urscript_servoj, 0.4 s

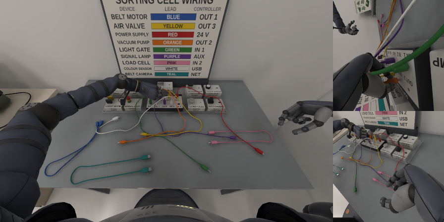R joints 37 108 -51 101 154 -71 -19, 340 -411 996, -41 64 -65, 91 35 -22, 16, tips 15 25 124, 15 68 125, 6 44 74, -10 40 66, -21 39 60. L joints 71 33 -84 72 137 -48 -139, 633 37 865, 59 -53 -61, 65 76 -4, 1, tips 14 -35 124, 16 -56 126, 7 -45 64, -10 -43 56, -22 -42 51. Torso joints 629. Base. Head 0 50. Camera 126 0 1336, 64 0 -77, 0 -100 0
servoj([0.6406, 1.8931, -0.8829, 1.7566, 2.6871, -1.2314, -0.3393]) # right
rq_move(213) # right
set_thumb([0.015, 0.025, 0.124]) # right
set_index([0.015, 0.068, 0.125]) # right
set_middle([0.006, 0.044, 0.074]) # right
set_ring([-0.010, 0.040, 0.066]) # right
set_little([-0.021, 0.039, 0.060]) # right
servoj([1.2466, 0.5834, -1.4576, 1.2499, 2.3925, -0.8334, -2.4296]) # left
rq_move(253) # left
set_thumb([0.014, -0.035, 0.124]) # left
set_index([0.016, -0.056, 0.126]) # left
set_middle([0.007, -0.045, 0.064]) # left
set_ring([-0.010, -0.043, 0.056]) # left
set_little([-0.022, -0.042, 0.051]) # left
set_torso([0.629])
set_base([0.000, 0.000, 0.0000])
set_head([0.0001, 0.8811])

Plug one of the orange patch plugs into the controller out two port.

servoj([0.6371, 1.8860, -0.8748, 1.7527, 2.6811, -1.2328, -0.3313]) # right
rq_move(214) # right
set_thumb([0.015, 0.025, 0.125]) # right
servoj([1.2187, 0.5664, -1.4448, 1.2039, 2.3921, -0.8481, -2.4641]) # left
rq_move(255) # left
set_thumb([0.018, -0.066, 0.110]) # left
set_index([0.022, -0.023, 0.108]) # left
set_middle([0.007, -0.045, 0.063]) # left
set_little([-0.022, -0.042, 0.052]) # left
set_base([0.000, 0.000, 0.0002])
